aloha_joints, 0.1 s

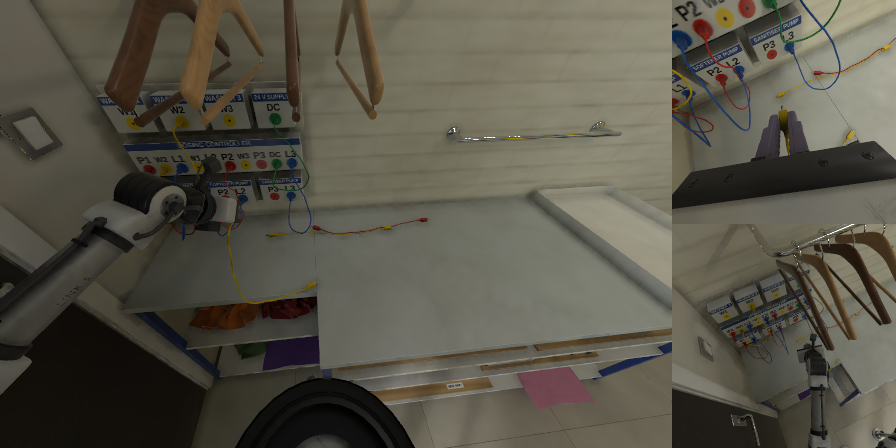R joints -98 95 72 123 -94 -58 -15, 705 191 259, 69 -18 -71, -25 -97 1, 12. Torso joints 571. Base. Camera 253 -9 609, 74 -8 -67, -11 -99 0
[-1.707, 1.657, 1.260, 2.139, -1.635, -1.015, -0.260, 0.11, 0.571, 0.000, 0.000, 0.000]

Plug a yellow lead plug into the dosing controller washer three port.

[-1.575, 1.738, 1.304, 1.987, -1.542, -1.006, -0.423, 0.07, 0.571, 0.000, 0.000, 0.000]
